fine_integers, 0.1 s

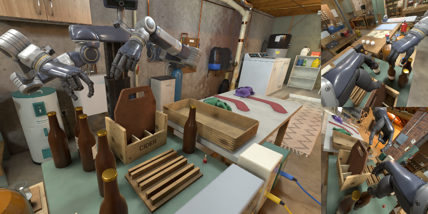R 420 -301 287, 6 29 -96, 53 80 28, 43, tips 15 18 125, 24 76 126, 7 76 125, -10 40 66, -22 39 60. L 444 -175 357, -13 -39 -91, -85 52 -9, 44, tips 15 -17 124, 24 -76 125, 6 -76 125, -10 -40 66, -21 -39 59. Base. Camera 1034 -359 463, -78 51 -36, 53 85 3
41975,-30075,28743,-8717,-29596,-4639,4316,1468,1794,12466,2372,7627,12588,652,7595,12533,-983,4022,6611,-2161,3874,5979,44405,-17545,35722,13482,-24562,4002,4371,1484,-1738,12409,2357,-7591,12550,612,-7625,12529,-1019,-4024,6573,-2114,-3850,5908,0,0,0

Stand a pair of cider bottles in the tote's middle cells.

41457,-31805,28553,-7080,-31102,-4232,4341,1481,1770,12467,2369,7633,12586,648,7601,12529,-989,4024,6583,-2139,3868,5979,44962,-20958,33985,12017,-25972,3465,4390,1494,-1717,12410,2354,-7597,12548,609,-7632,12526,-1026,-4012,6573,-2131,-3884,5830,-7,3,0
